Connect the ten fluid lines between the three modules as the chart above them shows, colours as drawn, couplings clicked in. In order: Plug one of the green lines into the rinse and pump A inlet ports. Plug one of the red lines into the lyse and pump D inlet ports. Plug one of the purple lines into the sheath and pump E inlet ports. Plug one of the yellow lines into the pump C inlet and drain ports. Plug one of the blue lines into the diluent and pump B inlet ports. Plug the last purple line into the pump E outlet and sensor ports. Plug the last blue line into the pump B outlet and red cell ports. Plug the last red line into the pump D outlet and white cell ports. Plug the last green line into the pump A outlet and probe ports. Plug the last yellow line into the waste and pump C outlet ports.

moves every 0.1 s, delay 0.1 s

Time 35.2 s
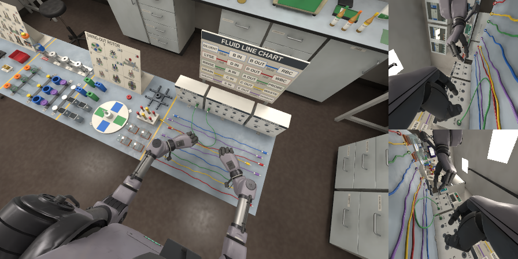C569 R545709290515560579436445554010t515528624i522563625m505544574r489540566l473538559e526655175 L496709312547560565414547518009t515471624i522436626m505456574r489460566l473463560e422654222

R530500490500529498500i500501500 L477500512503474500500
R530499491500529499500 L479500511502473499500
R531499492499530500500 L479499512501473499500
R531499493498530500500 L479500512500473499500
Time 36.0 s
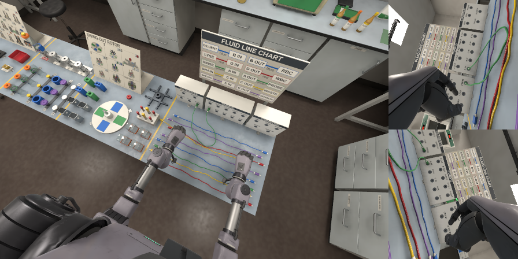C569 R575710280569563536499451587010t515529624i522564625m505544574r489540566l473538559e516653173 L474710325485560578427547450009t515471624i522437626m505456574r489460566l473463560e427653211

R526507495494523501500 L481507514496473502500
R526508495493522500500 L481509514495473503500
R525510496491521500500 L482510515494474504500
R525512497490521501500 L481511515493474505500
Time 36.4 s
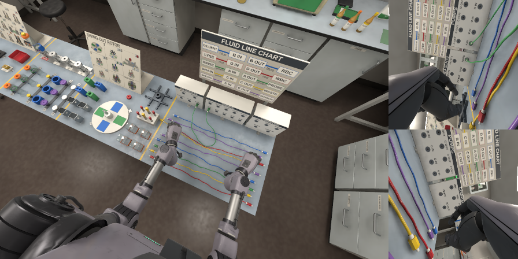C569 R585713277575565511524458588010t515529624i522564625m505544574r489540566l473538559e518653179 L465713330459563566447542427009t515471624i522437626m505456574r489460566l473463560e433654215

R526513498489520501500 L482513516491475506500
R524513498488519500500 L484514515490476507500
R520512498488515500500 L487512513491480507500
R515509498490512500500 L490509510492485506500
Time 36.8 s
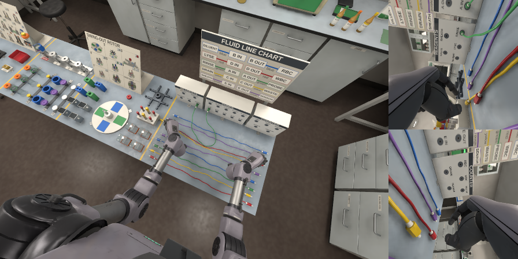C569 R597719274573564477550473582010t515529624i522564625m505544574r489540566l473538559e528653195 L456719336433564537475527407009t515471624i522437626m505456574r489460566l473463560e443654232

R509506498493508501500 L493506506494490505500
R505503500495505501500 L496504503496494503500
R503502500
L500501500499499501500
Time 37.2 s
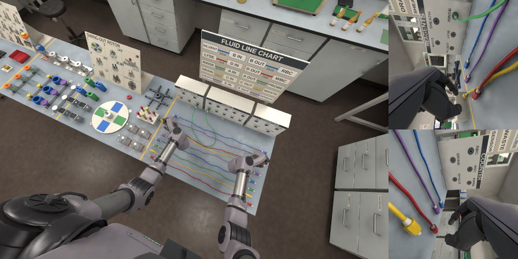C569 R600720273570563466557480580010t515529624i522564625m505544574r489540566l473538559e531652200 L453721337427563526483521404009t515471624i522437626m505456574r489460566l473463560e446653239

R499501499500500500500
hold
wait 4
R500500501 L500500501
hold
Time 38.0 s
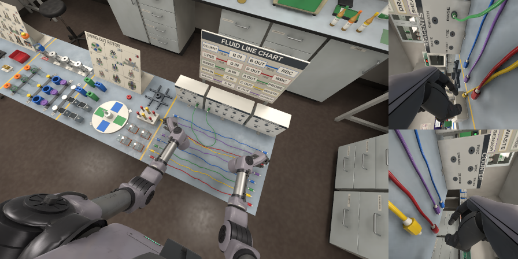C569 R600721273570563466557480580010t515529624i522564625m505544574r489540566l473538559e531652200 L453721337426562526483520403009t515471624i522437626m505456574r489460566l473463560e446653239

hold
hold
R499503500500499500500 L494511501500501499500
R499507501 L490520502500502499500
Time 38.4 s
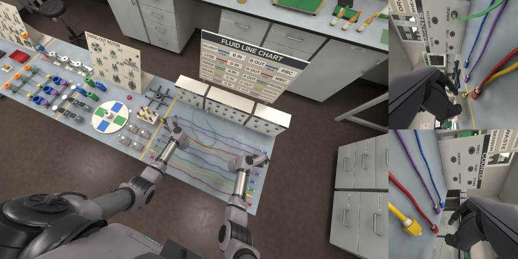C569 R600721273570563466557480580010t515529624i522564625m505544574r489540566l473538559e531652201 L453721338426562526483520403009t515471624i522437626m505456574r489460566l473463560e446653240

R499509501500498500500 L492522502
R500508501 L499518500
R500508500500498500500 L506511498
R499508501 L509505496
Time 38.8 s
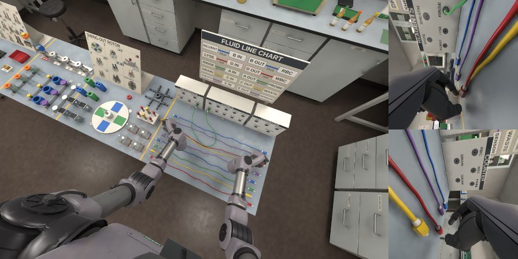C569 R599724273571563467555480581010t515529624i522564625m505544574r489540566l473538559e532652202 L451729338427563527482520404009t515471624i522437626m505456574r489460566l473463560e447652244

R500507500500499500500 L512501496
R500505500 L512501496
R500504500 L512501496t501501500
R500504501 L511500496
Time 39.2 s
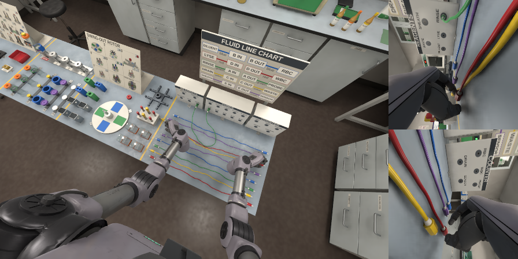C569 R599727274571563469554480582010t515529624i522564625m505544574r489540566l473538559e533651204 L456730337427563527482520404009t514470624i522436626m505456574r489460566l473463560e451651245

R500505500 L512500496
R500505499 L511501497
R500505499 L507502498t502501500
R501505500
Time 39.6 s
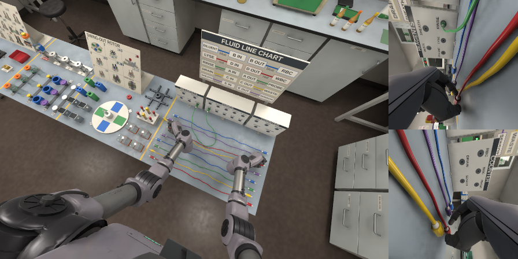C569 R599729274571563468554480582010t515529624i522564625m505544574r489540566l473538559e534650205 L460730335427563527482520404009t514470624i522436626m505456574r489460566l473463560e454651245

R501504500 L501502499
hold
L500502499t504501501
Rt502501501 Lt503500501i500502500
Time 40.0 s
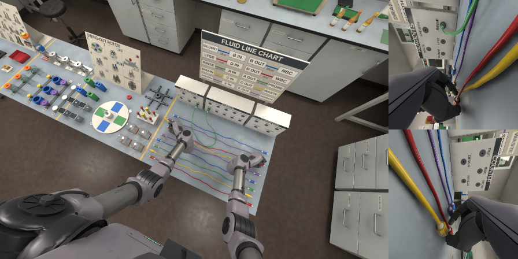C569 R599730274571563468554480582009t513529624i522564625m505544574r489540566l473538559e535650207 L461730335427563527482520404009t513471624i522437626m505456574r489460566l473463560e455650245

R500501499t502504500i500497500 Lt502496501i499505500
R500502499 Lt502495500
Rt502505500i500496500 Lt502494500i499506500
Rt502504500i500496500 Lt502493499i499507499
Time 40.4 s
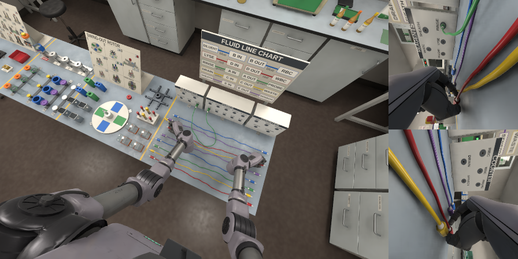C569 R599730274571563468554480582006t513531624i522562625m505544574r489540566l473538559e535650207 L461730335427563527482520404006t513469625i522438626m505456574r489460566l473463560e455650245

Rt502504500i500496500 Lt501497500
Rt501500500i500499500 Lt501493498i499509497r500500499
Rt502505498i500495498r500500499l500500499 Lt502488496i499514495m500500497r500500497l500500498
Rt502510497i499490496m500500497r500500497l500500497 Lt502483495i498519493
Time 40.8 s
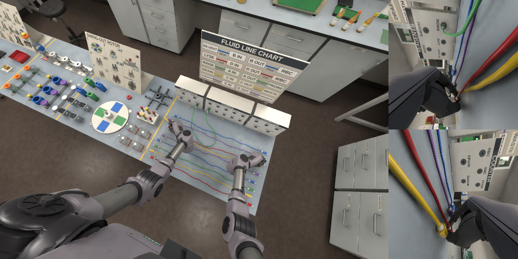C569 R599730274571563469554480582003t514534624i522560626m505544574r489540566l473538559e535650207 L461730336427563527482521404002t514465625i522440627m505456574r489460566l473463560e455650245

Rt502514496i499486495 Lm500500497r500500497l500500497
Rm500500497r500500497 Lt503485495m500500497r500500497
Ri499486495m500500497r500500497l500500498 Lm500500497l500500498
Rm500500497l500500498 Lt504485495m500500497r500500497l500500498
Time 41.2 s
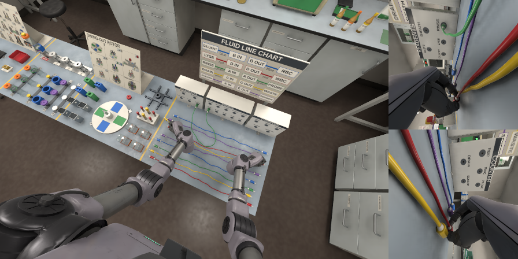C569 R599730274571563469554480582001t514536624i522560625m505544571r489540563l473538557e535650207 L461730336427563527482521404000t512464624i521441627m505456570r489460562l473463557e455650245

Rm500500497r500500497l500500498
Rm500500497r500501497l500500498 Lm500500497r500499497l500500498
R499500496500499500500t503515495i498483493m500500497l500501498 L498501497500501500500t504482494i498522491m500500497l500499498
R496492491506496498500t505524490i498474487m500500497r500501498l500501498 L496494492505506496500t506473488i498531484m500500497r500499498
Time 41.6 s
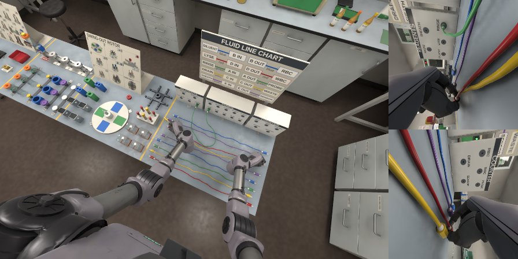C569 R599730274572563469553479582000t513536624i522559625m505544566r488541559l473538554e534650207 L461730335427563528481521404000t512463624i521441627m505456566r488459558l473462554e454651245

R493482484511491497500m500500497r500501498l500501498 L493485485511513492500t506470486i497533482m500499498r500499498l500499498
R487480476511487496500t505520492i498479490m500501498l500501498 L489480478512519492500t507469486i497533482m500499498
R486481472509485496500t507523490i498477488m500501498r500501498 L489480475510522495500r500499499l500499499
R484483469506482496500t508526489i498474487r500501499l500501499 L488482474508524498500l500499499
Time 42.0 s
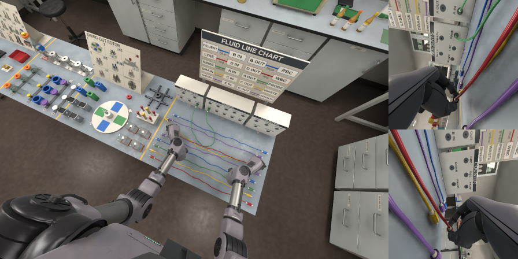C569 R596723268577562487541467585000t511537623i521558625m505544564r488542557l472539551e527654191 L459724330441565549466535413000t507462623i521444626m505455563r488458556l473462552e445654228

R483486465503481495500t508527488i498472485 L487487472505525501500
R482487466501480496500 L488488473503526503500
R479487472500479497500t509527488 L490487475502526504500
R477487487500479498500 L498486480502525504500
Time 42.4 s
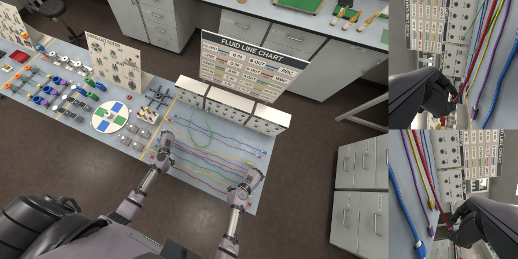C569 R586717254580558514511462592000t511537623i521558625m505545563r488543556l472540551e517652161 L454718318465560572434538435000t505461623i521445626m505455563r488457556l472461551e423652206

R474488504500479499500 L506485488502525503500
R472490521500477500500 L515487499501527503500
R472493530500475501500 L520490507501527503500
R474493535500474500500 L521492512500525503500
